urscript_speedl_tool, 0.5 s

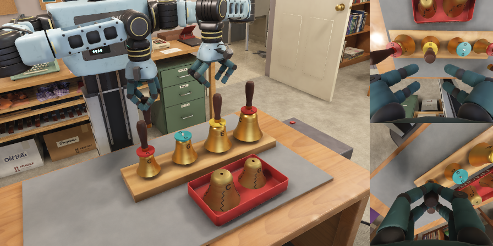R -136 350 747, -1 100 1, 99 1 -12, 0, tips 20 -3 129, 19 6 130, -19 4 130, -19 -5 130. L 63 333 816, 0 100 -1, -89 -1 -46, 41, tips 19 28 113, 19 -29 113, -19 -28 112, -19 28 113. Base. Camera 599, -3 49 87, 100 6 0

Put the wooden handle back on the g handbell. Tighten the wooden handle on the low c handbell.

speedl(in_tool([0.001, 0.159, 0.027, 0.00, 0.02, -0.17]), a=5) # right
rq_move(254) # right
set_thumb([0.000, 0.000, 0.000]) # right
set_index([0.000, 0.000, 0.000]) # right
set_middle([0.000, 0.000, 0.000]) # right
set_ring([0.000, 0.000, 0.000]) # right
speedl(in_tool([-0.028, -0.168, -0.026, 0.00, 0.00, 0.00]), a=5) # left
rq_move(162) # left
set_thumb([0.000, 0.000, 0.000]) # left
set_index([0.000, 0.000, 0.000]) # left
set_middle([0.000, 0.000, 0.000]) # left
set_ring([0.000, 0.000, 0.000]) # left
set_base([0.000, 0.000, 0.000])
